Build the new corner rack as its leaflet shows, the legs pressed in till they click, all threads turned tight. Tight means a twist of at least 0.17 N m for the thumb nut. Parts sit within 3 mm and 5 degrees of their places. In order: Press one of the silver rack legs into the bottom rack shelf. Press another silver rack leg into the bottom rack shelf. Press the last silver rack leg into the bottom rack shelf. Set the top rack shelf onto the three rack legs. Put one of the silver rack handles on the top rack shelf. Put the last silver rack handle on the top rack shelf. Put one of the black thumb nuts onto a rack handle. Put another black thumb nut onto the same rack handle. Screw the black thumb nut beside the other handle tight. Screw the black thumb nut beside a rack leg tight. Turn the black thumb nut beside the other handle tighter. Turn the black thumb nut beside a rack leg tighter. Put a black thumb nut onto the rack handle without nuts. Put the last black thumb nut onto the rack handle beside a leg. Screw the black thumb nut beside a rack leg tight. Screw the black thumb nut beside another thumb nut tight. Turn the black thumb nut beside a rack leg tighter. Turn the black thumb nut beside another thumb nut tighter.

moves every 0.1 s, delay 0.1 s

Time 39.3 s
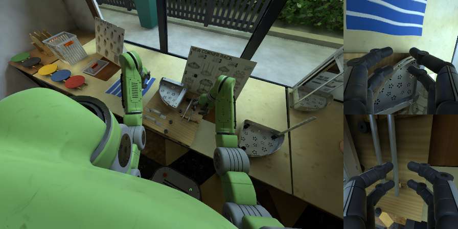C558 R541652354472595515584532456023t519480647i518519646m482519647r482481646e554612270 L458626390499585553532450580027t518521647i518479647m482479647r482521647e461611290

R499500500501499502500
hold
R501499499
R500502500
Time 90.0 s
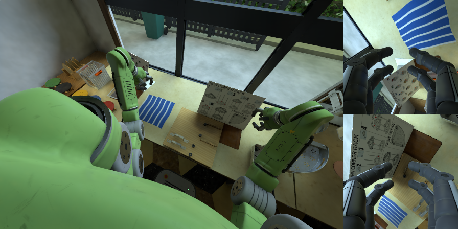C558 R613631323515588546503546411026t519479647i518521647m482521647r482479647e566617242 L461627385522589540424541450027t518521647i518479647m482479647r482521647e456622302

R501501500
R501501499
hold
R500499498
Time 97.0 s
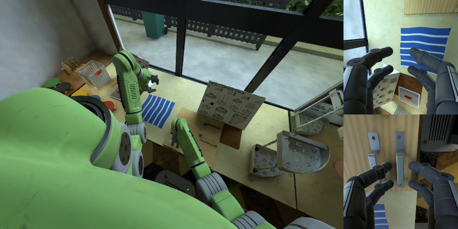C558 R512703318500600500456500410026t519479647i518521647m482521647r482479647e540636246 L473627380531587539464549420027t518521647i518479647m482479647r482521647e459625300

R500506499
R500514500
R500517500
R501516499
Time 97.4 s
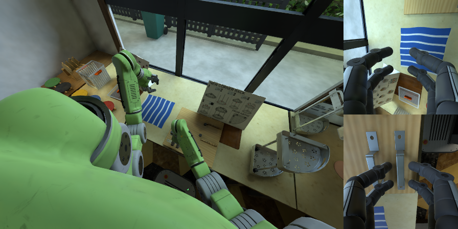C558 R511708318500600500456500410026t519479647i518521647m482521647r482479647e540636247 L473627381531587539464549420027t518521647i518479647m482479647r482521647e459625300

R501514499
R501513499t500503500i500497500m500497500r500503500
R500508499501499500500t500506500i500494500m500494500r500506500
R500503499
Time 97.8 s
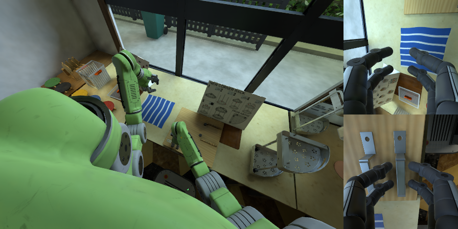C558 R511713319500600500456500410021t519481647i518519647m482519647r482481647e540637248 L473627380531587539464549420027t518521647i518479647m482479647r482521647e459625300

Rt500506500i500494500m500494500r500506500
Rt500506500i500494500m500494500r500506500
R501499499500501500500t500506500i500497500m500494500r500506500
Rt500504498i500494498m500495498r500505498
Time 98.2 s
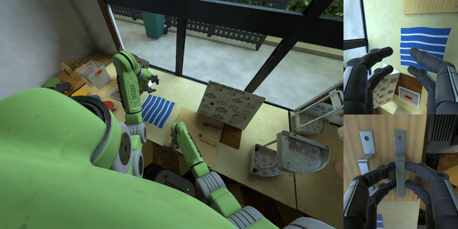C558 R512714319500600500456500410013t519486648i518515648m482515648r482486648e540637248 L473627380531587539464549420027t518521647i518479647m482479647r482521647e459625300

Rt500508496i500486494m500487494r500512494
Rt500513493i500479490m500480490r500519491
R500498499t500514493i500478489m500480490r500520490
R500488499i500479490
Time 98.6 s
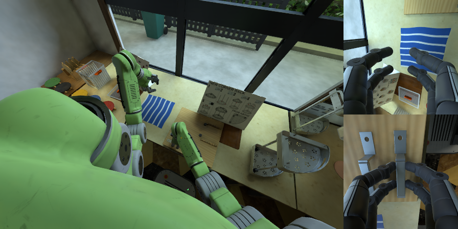C558 R512714319500600500456500410010t519487646i518514647m482513646r482487646e540637248 L473627380531587539464549420027t518521647i518479647m482479647r482521647e459625300

R500477499m500481491
R503469500501500500500r500519491
R507466501502500500500
R512460503504500499500
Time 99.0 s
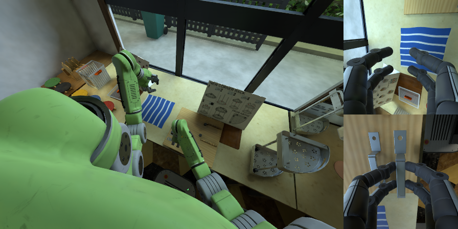C558 R513702319500600502456502410010t519487646i518513647m482513646r482487646e541636246 L473627380531587539464549420027t518521647i518479647m482479647r482521647e459625300

R516455505505500498500
R519452506506500498500
R521451506506500498500
R521451506506500498500
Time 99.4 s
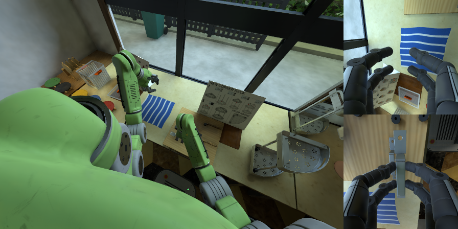C558 R520681322502599511456511411010t519487646i518513647m482513646r482487646e543633243 L473627381531587539464549420027t518521647i518479647m482479647r482521647e459625300

R521451507506500497500 L501500497
R522452507506500497500 L507503491499500501500
R524455507506500498500 L515507485498500502500e508502487
R526457508507500498500e502490502 L524512485497500503500e511500485
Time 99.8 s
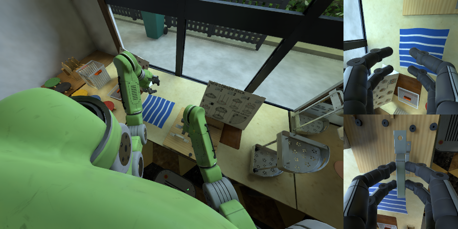C558 R530662326505598521457521412010t519487646i518513647m482513646r482487646e545628242 L476630377530588537463547420027t518521647i518479647m482479647r482521647e461627297

R529460509507500497500 L530516488495500504500
R532464511506500497500 L536518495494500504500
R534466512506501498500 L541518501495500504500
R535469513507501498500 L543521498495500504500
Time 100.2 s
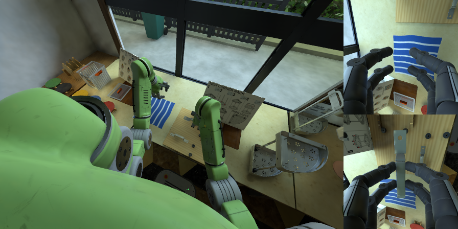C558 R543646331508595531457531415010t519487646i518513647m482513646r482487646e547625246 L491638376525592530460538416027t518521647i518479647m482479647r482521647e467628297

R537472514507500498500 L542523489495500504500
R540474514507500498500 L538526477495500504500
R542477513507500498500 L533528467495500504500
R544479514507500498500 L527532464494500504500
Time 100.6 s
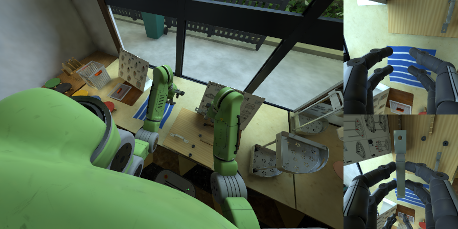C558 R560635338510591540458540419010t519487646i518513647m482513646r482487646e551622249 L507650367518596523458528414027t518521647i518479647m482479647r482521647e472632291

R546481515507500498500 L523535465494500504500
R547483517507500497500 L518540467494500504500
R546484517507500497500 L514542469495500504500
R544484516507501498500 L509545470495500504500
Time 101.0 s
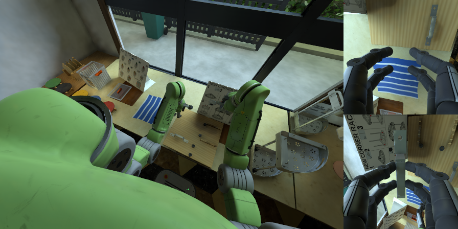C558 R580628346512587548460549423010t519487646i518513647m482513646r482487646e558620256 L515667353511598515457518412027t518521647i518479647m482479647r482521647e472638283

R540485514507501498500 L505547470494500504500
R531488511506500498500 L504548471494500504500
R522491507504500499500 L504547472495500504500
R511495503 L502545474495500504500
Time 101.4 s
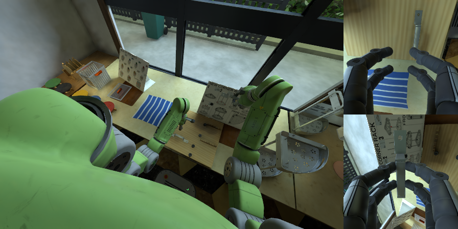C558 R595623351514582555460555427010t519487646i518513647m482513646r482487646e565618260 L517688340504600506456508410027t518521647i518479647m482479647r482521647e469643275

L500541476495500503500
R499499499 L501532481496500502500
L501522488498500502500
L501511494499500501500
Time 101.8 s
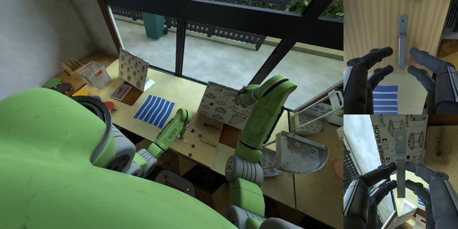C558 R596622352514582555460556427010t519487646i518513647m482513646r482487646e565618260 L518703332500600501456500410027t518521647i518479647m482479647r482521647e468645272

hold
hold
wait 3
L499499500
R498499499
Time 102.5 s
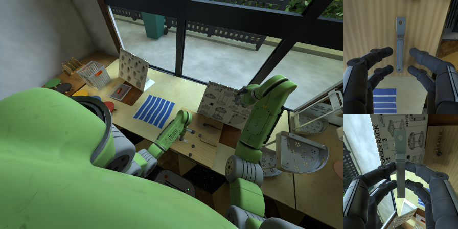C558 R596622352514582555460556427010t519487646i518513647m482513646r482487646e565618260 L518704332500600500456500410027t518521647i518479647m482479647r482521647e468645272

hold
hold
hold
L499508500
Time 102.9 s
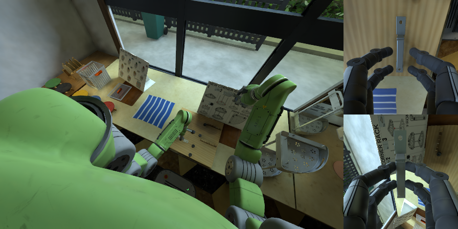C558 R595622352514582555460556427010t519487646i518513647m482513646r482487646e565618260 L517704332500600500456500410027t518521647i518479647m482479647r482521647e468645272

L500516500500501499500
L500518500
L499516499
L499515499
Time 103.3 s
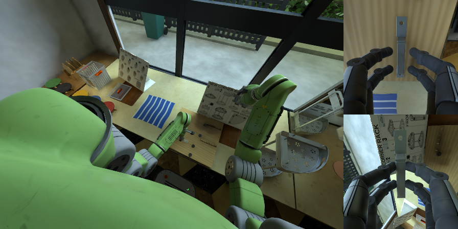C558 R595622352514582555460556427010t519487646i518513647m482513646r482487646e565618260 L517711332500600500455500410027t518521647i518479647m482479647r482521647e468645273

L499514499t500497500i500503500m500503500r500497500
L500509499500499500500t500495500i500505500m500505500r500495500
Lt500495500r500495500
L500500500t500495500i500505500m500505500r500495500
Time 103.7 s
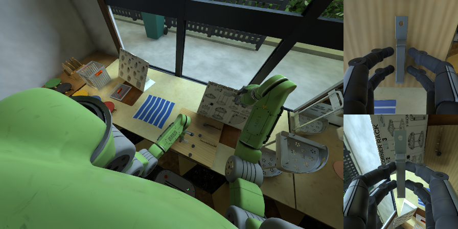C558 R595622352514582555460556427010t519487646i518513647m482513646r482487646e565618260 L518716332500600500456500410019t518517647i518483647m482483647r482517647e468646273

Lt500495500i500505500m500505500r500495500
L499499499500501500500t500495500i500505500m500505500r500495500
L499499499t500499500i500501500m500501500r500499500
Lt500495497i500509496m500508496r500492496
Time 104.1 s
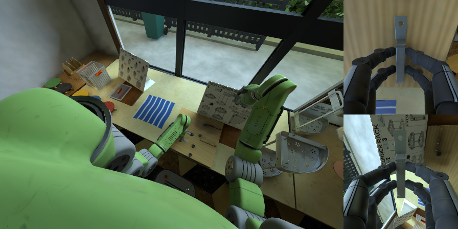C558 R595622352514582555460556427010t519487646i518513647m482513646r482487646e565618260 L517715332500600500456500410013t518514647i518485647m482485647r482515647e468646273

Lt500490495i500516493m500516493r500485493
R498500499 L500498499t500486493i500521490m500520490r500480490
R491500503 L500489499i500519491m500519491r500481491
R482499507 L500479499
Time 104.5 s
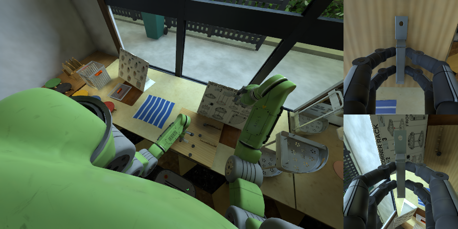C558 R594623352514582555460556427010t519487646i518513647m482513646r482487646e564618260 L517714332500600500455500410010t518513646i518487646m482487646r482513646e468646273

R479498509 L500472499501502499500r500482492
R481499508 L501467500502506499500
R489499504 L502461501504513498500
R496499501 L504456502506520497500
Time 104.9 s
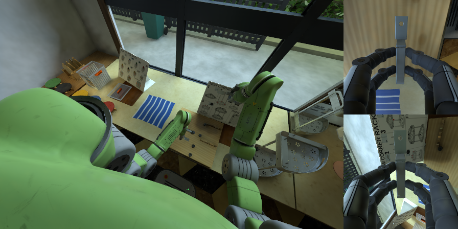C558 R587622356515582555460556427010t519487646i518513647m482513646r482487646e562618262 L518700333503600503447504415010t518513646i518487646m482487646r482513646e467645271

L506452501506523497500
L507451501507524497500
L506451501508525497500
L505450501508525497500
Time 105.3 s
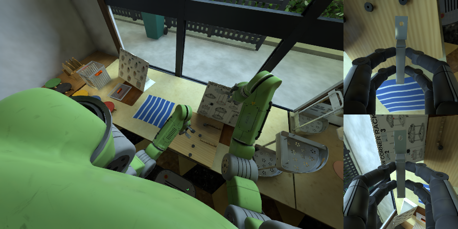C558 R587622356514582555460556427010t519487646i518513647m482513646r482487646e561618263 L521679334511599512421516440010t518513646i518487646m482487646r482513646e467642271

L506450502508524498500
L506450502509524499500
L507451502510524499500
L509452503511524499500
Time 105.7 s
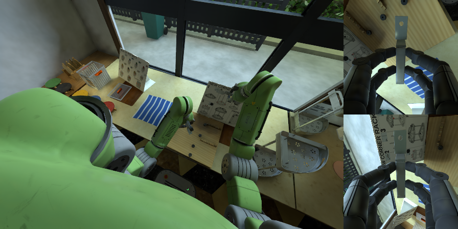C558 R587622356514582555460556427010t519487646i518513647m482513646r482487646e562618262 L524657335520596520406524475010t518513646i518487646m482487646r482513646e469637272

L513454505511524500500
L517456507511523501500
L521459509512523501500
L525462511513523501500
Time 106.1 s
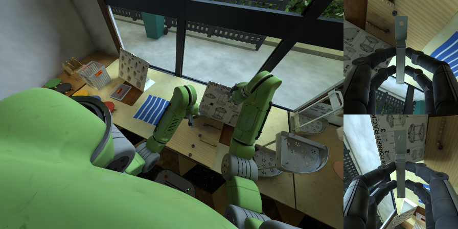C558 R587622356514582555460556427010t519487646i518513647m482513646r482487646e562618263 L531638339527592528404525514010t518513646i518487646m482487646r482513646e474630278

L527466511512521501500
L525469510511518501500
L520476508509514500500
L514482505507511500500
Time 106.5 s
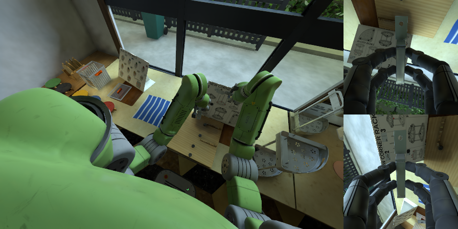C558 R587622356514582555460556427010t519487646i518513647m482513646r482487646e561618262 L542625344534588534411518543010t518513646i518487646m482487646r482513646e481624284

L507490502504506500500
hold
L499499499501500499500
hold
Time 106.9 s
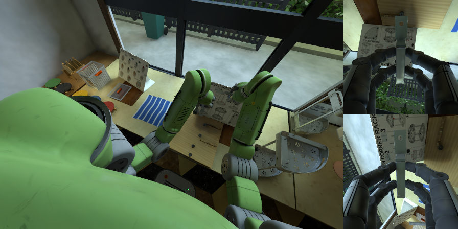C558 R587622356514582555460556427010t519487646i518513647m482513646r482487646e561618262 L544622344536586535414517548010t518513646i518487646m482487646r482513646e483623285

hold
hold
B500496500
B499490500
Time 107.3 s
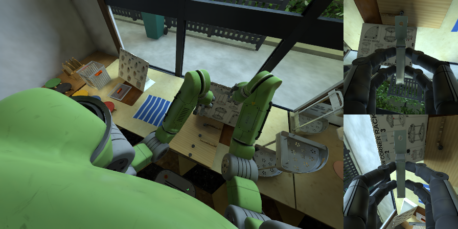C558 R587622356514582555460556427010t519487646i518513647m482513646r482487646e562618262 L544623344537586535414517548010t518513646i518487646m482487646r482513646e483624284

B498482500
B497475501
B497467501
R503499496 B496461500
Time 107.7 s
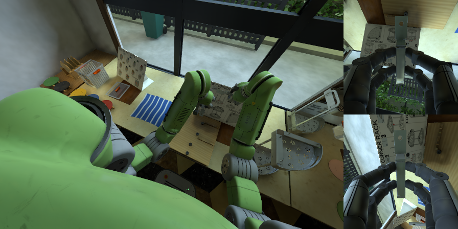C558 R587622356515582555460556427010t519487646i518513647m482513646r482487646e563618261 L545623344537586535414517548010t518513646i518487646m482487646r482513646e484623284

Le499496500 B496455500
B495451501
B495446501
B494443501
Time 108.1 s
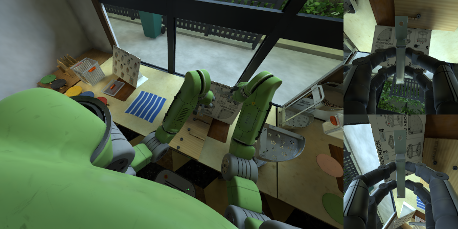C558 R587622356514582555460556427010t519487646i518513647m482513646r482487646e562618262 L544623344537586535414517548010t518513646i518487646m482487646r482513646e483623284

B494440501
B494438501
B494436501
B493436501
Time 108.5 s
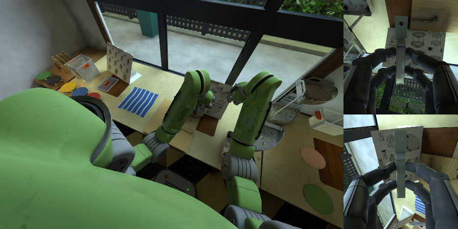C558 R587622356514582555460556427010t519487646i518513647m482513646r482487646e562618262 L544622344537586535414517548010t518513646i518487646m482487646r482513646e483623285

B494436501
B494438501
B494441501
B494445501
